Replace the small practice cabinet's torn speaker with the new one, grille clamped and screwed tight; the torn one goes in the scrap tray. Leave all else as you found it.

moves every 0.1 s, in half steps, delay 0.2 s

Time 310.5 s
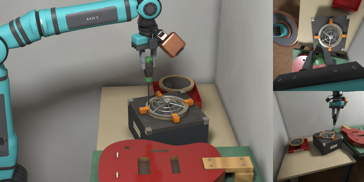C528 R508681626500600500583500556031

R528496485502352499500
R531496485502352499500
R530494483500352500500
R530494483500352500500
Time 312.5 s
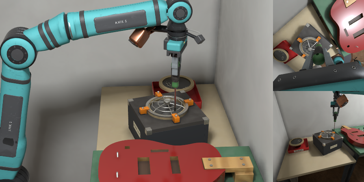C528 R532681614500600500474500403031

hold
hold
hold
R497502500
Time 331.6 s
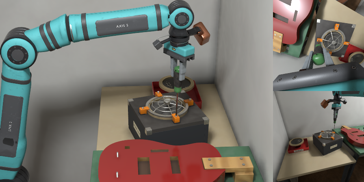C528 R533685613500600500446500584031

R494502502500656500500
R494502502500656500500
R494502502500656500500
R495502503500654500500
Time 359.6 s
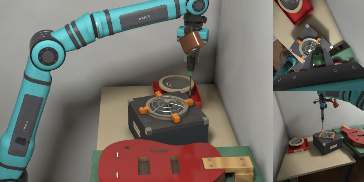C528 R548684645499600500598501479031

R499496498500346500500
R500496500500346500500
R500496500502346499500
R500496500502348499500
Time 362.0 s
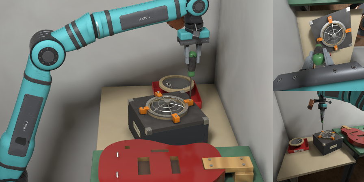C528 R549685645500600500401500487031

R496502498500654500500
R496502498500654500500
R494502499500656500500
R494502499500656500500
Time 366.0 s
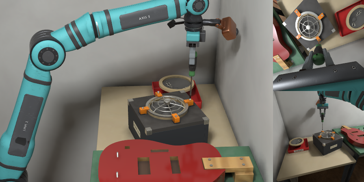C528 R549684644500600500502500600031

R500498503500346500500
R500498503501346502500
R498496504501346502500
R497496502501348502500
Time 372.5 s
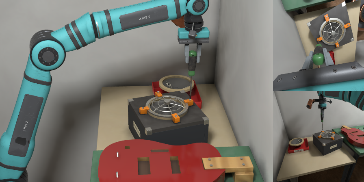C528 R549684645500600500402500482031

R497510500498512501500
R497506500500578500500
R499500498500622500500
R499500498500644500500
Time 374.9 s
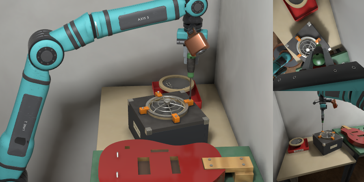C528 R548685645500600500597500475031

R498500501500572500500
hold
hold
hold
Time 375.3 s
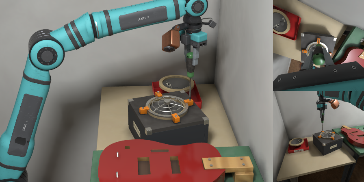C528 R548685645500600500560500420031

hold
R497494500
R497488500500494500500
R497488500500454500500
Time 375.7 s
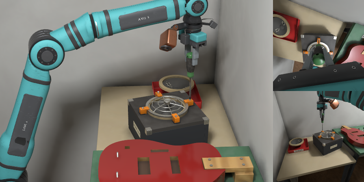C528 R548685645500600500555500417031

R496488498500410500500
R496492498500372500500
R496494498500356500500
R496496498500350500500
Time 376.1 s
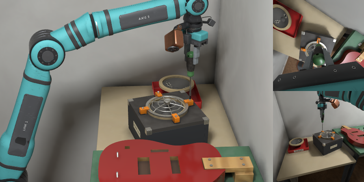C528 R548684645500600500576500435031

R496496498502348499500
R498496497502348499500
R499496498502348499500
R499496498500348497500
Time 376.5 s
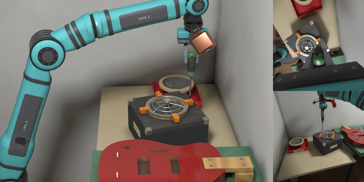C528 R548684645499600500599501510031

R500496500500346497500
R499496498502346499500
R500496500500346500500
R500498500500348500500
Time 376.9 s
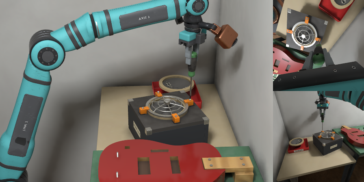C528 R549684644500600500560500580031

R498498501500348500500
R498496501500348500500
R498496501500346500500
R500496503501346502500
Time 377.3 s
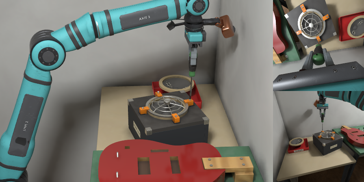C528 R549684644500600499481501598031

R498496504501346502500
R498496504501348502500
R497496502501348502500
R497496502500348500500
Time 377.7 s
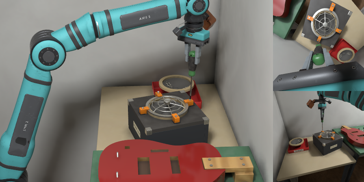C528 R549684645500600499414500552031

R497496502500346500500
R495498503500352500500
R494502502500388500500
R496510501500438500500
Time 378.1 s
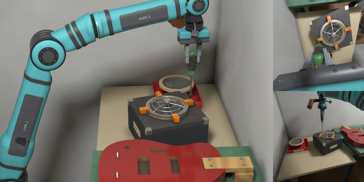C528 R549684645501600500404501472031

R497508500500512500500
R500506500498578501500
R499502498500622500500
R499502498500644500500
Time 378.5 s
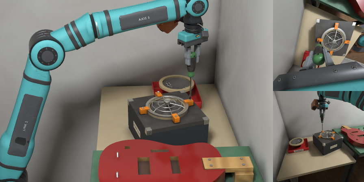C528 R549685645500600500416500446031

R498502497500650500500
R498502497500654500500
R496502498500654500500
R496502498500654500500
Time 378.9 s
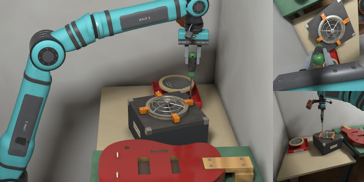C528 R549685645500600500402500517031

R494502499500654500500
R494502499500654500500
R494502499500654500500
R496502501500654500500
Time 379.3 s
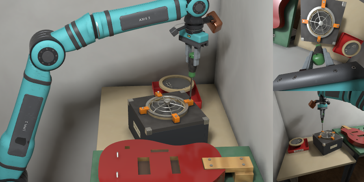C528 R549685644500600500446500584031

R494502502500654500500
R494502502500654500500
R494502502500654500500
R495502503500654500500
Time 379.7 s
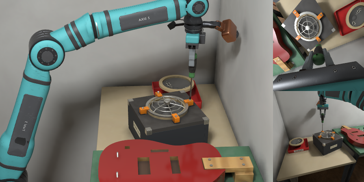C528 R549685644500600500526500597031

R495502503500656500500
R495502503500656500500
R497502502500654500500
R498502504500654500500
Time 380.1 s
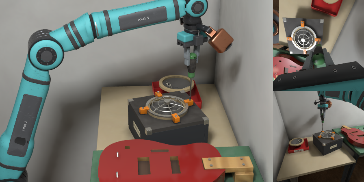C528 R548685644500600500589500546031

R498502504500652500500
R498502504500628500500
R498502501500598500500
R497496500500482500500
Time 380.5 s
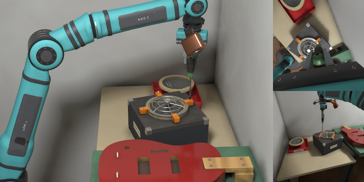C528 R548685645500600500594500467031

hold
hold
hold
hold
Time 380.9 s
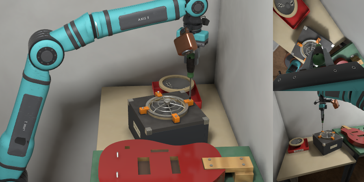C528 R548685645500600500592500460031

hold
R496496501499504498500
R496494501499510498500
R497488500
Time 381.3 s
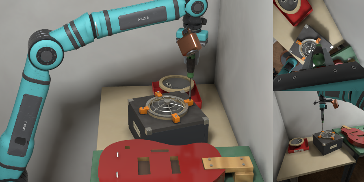C528 R548685645500600500594500466031

R497482500500508500500
R497482500
hold
hold
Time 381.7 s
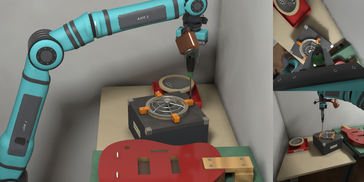C528 R548684645501600500592499461031

hold
hold
R497494502500496500500
R495490503500490500500
R491486504500468500500
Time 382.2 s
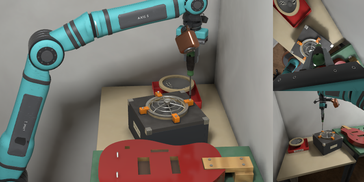C528 R548683645500600500592500461031

R485484506500444500500
R480486510500412500500
R475490513500388500500
R470492514500370500500
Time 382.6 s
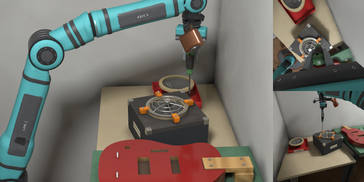C528 R547682645500600500598500479031

R469494515499360498500
R466492514499356498500
R467494516500356500500
R467494516500356500500
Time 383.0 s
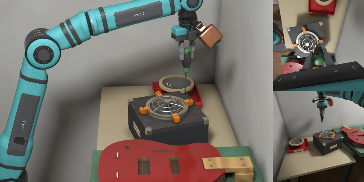C528 R543681647500600499589500547031

R467496516500354500500
R467494516502354499500
R466494514500354500500
R467494516501354502500
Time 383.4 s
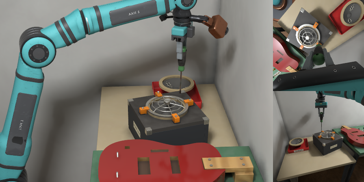C528 R538681650500600499529501596031

R467494516501354502500
R467494516501354502500
R467494516500354500500
R467494516500354500500
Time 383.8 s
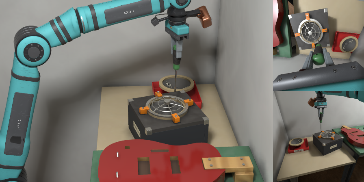C528 R534680652500600499452501588031

R469496515500354500500
R469496515501354502500
R467494516501354502500
R467494516500354500500
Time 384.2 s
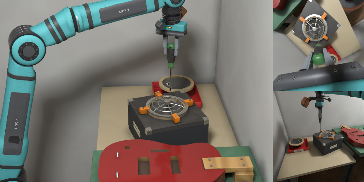C528 R529680655501600500404501528031

R467494516498354501500
R467496516498356501500
R467496516498356501500
R467496516498356501500
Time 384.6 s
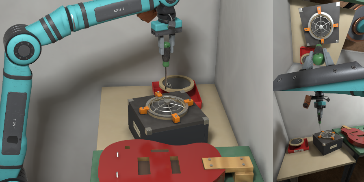C528 R525680657501600500413501451031

R469496515500358500500
R473500514500372500500
R477504512500392500500
R483508507498424501500
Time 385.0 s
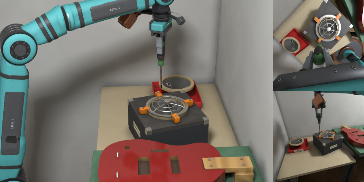C528 R520680660501600500473501404031

R486508505498452501500
hold
hold
hold
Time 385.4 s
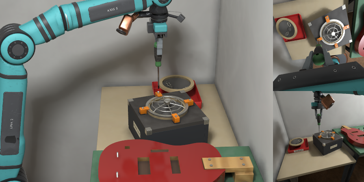C528 R518681661500600500514500401031

R497498500
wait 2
R497502500
R497508500
R497516500
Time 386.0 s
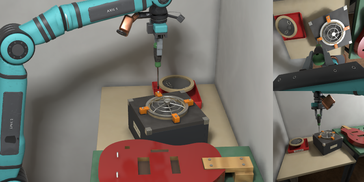C528 R517682661500600500516500401031

R497518500502508499500
R500514500502546499500
R500508500500590500500
R500504500500624500500
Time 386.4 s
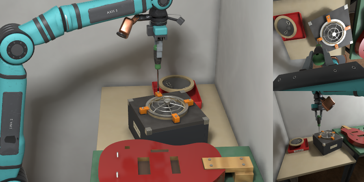C528 R517684661500600500514500401031

R500504500500640500500
R500504500500646500500
R502504499500648500500
R500504497500650500500
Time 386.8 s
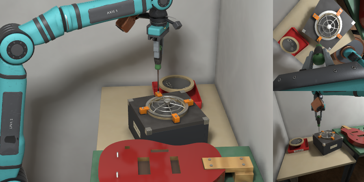C528 R518684661500600500453500412031

R500504497500650500500
R498504497500638500500
R499504498500596500500
R497504500500554500500
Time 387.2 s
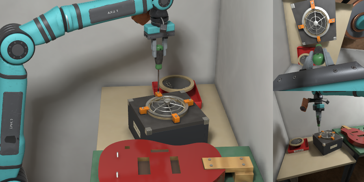C528 R518684661500600500404500473031

hold
hold
hold
hold
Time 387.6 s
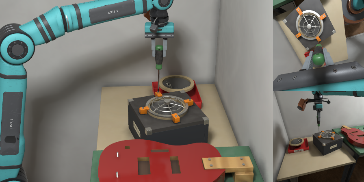C528 R518684661500600500400500505031

R499504498500544500500
R499504498500590500500
R498504497500628500500
R498504497500642500500
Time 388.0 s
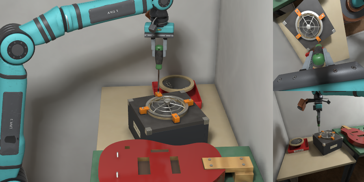C528 R518684661500600500401500515031

R496504498500648500500
R496504498500650500500
R494504499500650500500
R494504499500650500500
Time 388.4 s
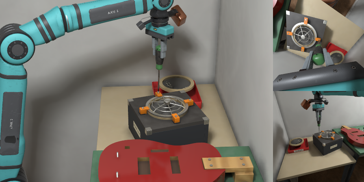C528 R518684660500600500439500579031

R494504499500650500500
R496504501500650500500
R496504501500650500500
R494504502500650500500
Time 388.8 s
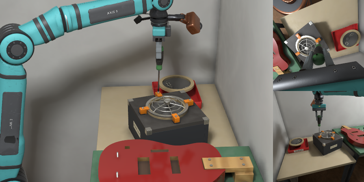C528 R518684660500600500515500599031

R494504502500650500500
R495504503500650500500
R497504502500652500500
R498504504500652500500
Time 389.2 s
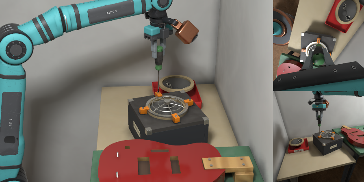C528 R517684660500600500582500557031

R498502504500650500500
R498502504500650500500
R500502503500650500500
R500502503500644500500
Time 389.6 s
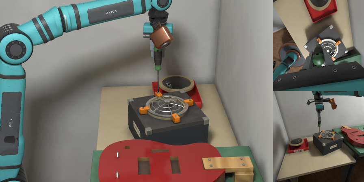C528 R517685661500600500598500479031

R498502501500606500500
hold
hold
hold
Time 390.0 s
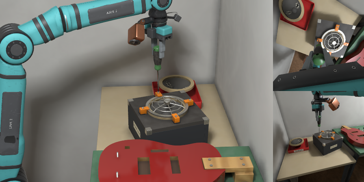C528 R517685661500600500561500421031

hold
hold
R497494500500502500500
R497488500500494500500
R497488500500456500500
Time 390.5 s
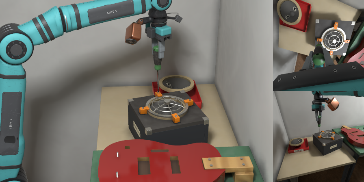C528 R517685661500600500556500417031

R496488498500410500500
R498492497500374500500
R498496497500356500500
R498496497502350499500
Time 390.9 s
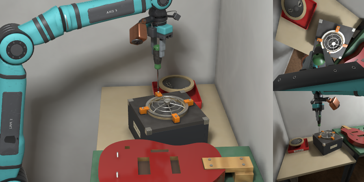C528 R517684661500600500576500435031

R498496497502348499500
R498496497502348499500
R499496498499348498500
R500498497499348498500
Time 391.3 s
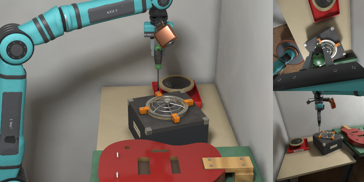C528 R517683660499600500599501510031

R500498500502346499500
R500498500502346499500
R500496500502346499500
R500496500502348499500
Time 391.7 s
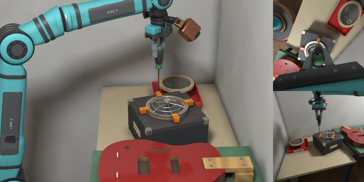C528 R518684660499600500560501580031

R500496500500348500500
R500496500500348500500
R498498501500346500500
R498496501501346502500
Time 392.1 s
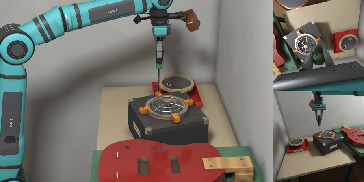C528 R518684660500600499481501598031

R498496501501346502500
R500496503501348502500
R498498504500348500500
R497498502500348500500
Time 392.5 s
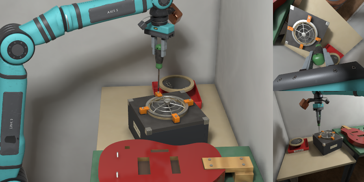C528 R518683660500600499414500552031

R497498502500346500500
R496498501500352500500
R496502501500388500500
R496508501498438501500
